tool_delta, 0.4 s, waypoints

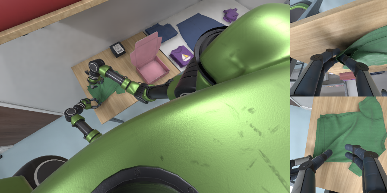R -388 733 350, -21 97 15, 59 1 81, 31, tips 0 -24 146, 12 24 147, -12 24 146. L -403 832 211, 47 84 26, -28 -14 95, 0, tips 0 5 146, 12 -4 147, -12 -2 147. Base. Camera 1664, 0 95 31, 100 0 0

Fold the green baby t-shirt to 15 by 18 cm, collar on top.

R500500500500500500501t500500500i500500500m500500501 L499500499500500500501t500474484i500522488m500521488 B500500500
